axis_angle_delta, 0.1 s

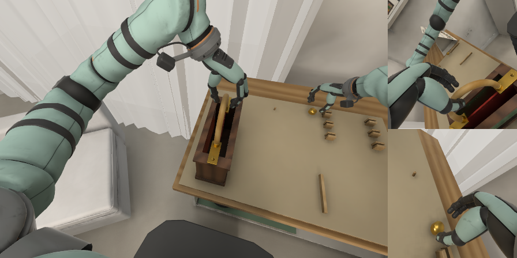R 681 -266 53, 0 0 -100, 83 56 0, 40, tips 13 13 105, 20 65 105, 5 66 105. L 429 44 250, 0 0 -100, 1 100 0, 23, tips 12 -22 105, 20 -58 105, 5 -57 106. Base. Head 16 47. Camera 145 22 539, 54 19 -82, 28 -96 -4

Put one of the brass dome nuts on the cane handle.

right gripper: 4.0; thumb: 0.0 -0.1 0.0; index: 0.0 0.0 0.0; middle: 0.0 0.0 0.0
left position: 0.0 0.0 0.0; gripper: 2.7; thumb: 0.0 0.2 0.0; index: 0.0 0.0 0.0; middle: 0.0 -0.1 0.0
base: 0.0 0.0 0.0
